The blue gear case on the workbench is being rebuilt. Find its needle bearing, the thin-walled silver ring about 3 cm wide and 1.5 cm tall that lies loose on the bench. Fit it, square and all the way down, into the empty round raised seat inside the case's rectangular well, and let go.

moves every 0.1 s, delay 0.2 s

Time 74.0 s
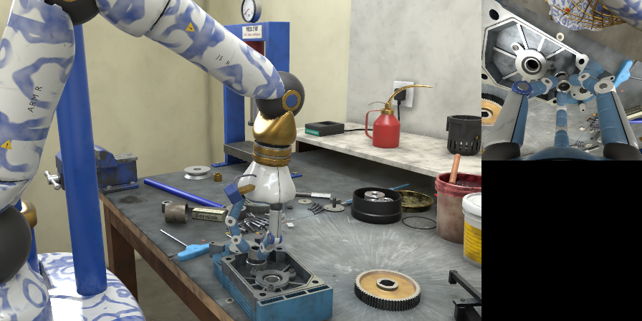C515 R506581425487599504463491592023t500485646i518511646m481510647e450482389

hold
R501501499
R501502499
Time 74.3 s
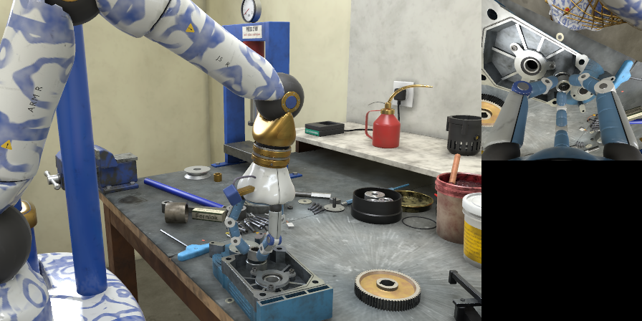C515 R506581425487599505463491592023t500485646i518511646m481510647e450482389

R501501500
R501500501
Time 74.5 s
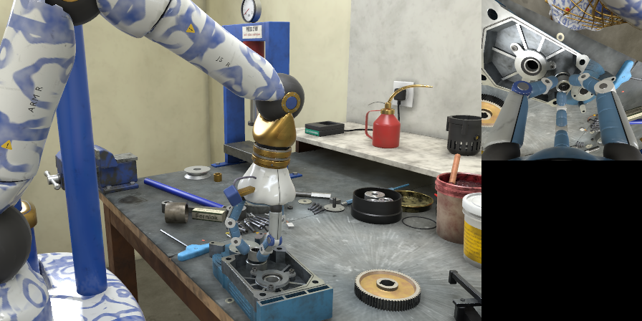C515 R506582425487599505463491592023t500485646i518511646m481510647e450482389

hold
hold
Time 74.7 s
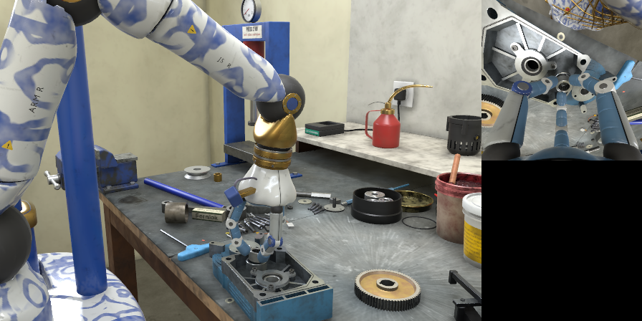C515 R506582425487599505463491592023t500485646i518511646m481510647e451482389

R500500500501500498500
R500501500502500497500
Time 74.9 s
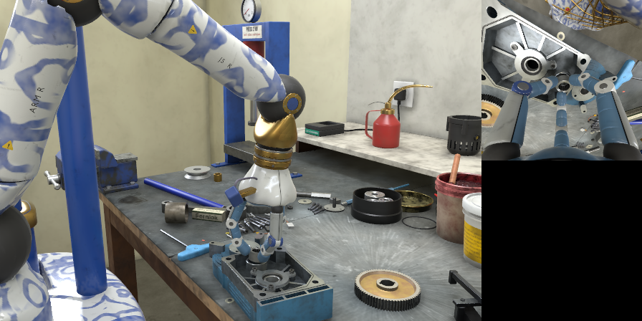C515 R507582425487599505463491592023t500485646i518511646m481510647e451482389

R499501499503500496500
R500501499503500496500
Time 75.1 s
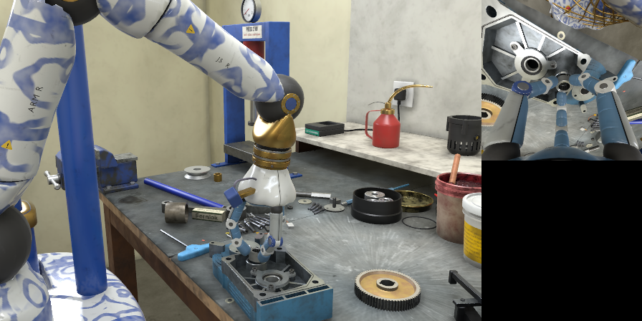C515 R506582425489599506463491592023t500485646i518511646m481511647e449482389

R500501500503500497500t500500501i499499500m501500500
R500501500502500498500i499498500
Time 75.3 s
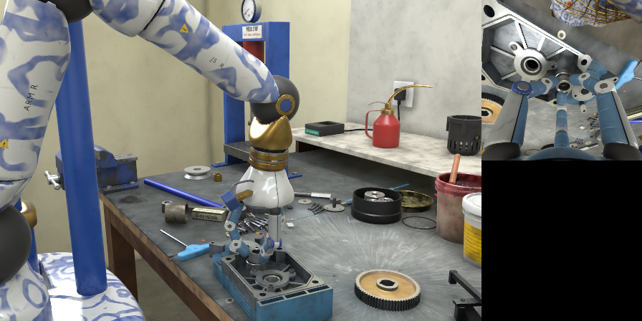C515 R506583425493599509462489592023t500485646i519511646m481511647e447481388

R499501500501500498500t500500501i498497500m502500499
R499500500501500498500t500501500i496497500m503499499
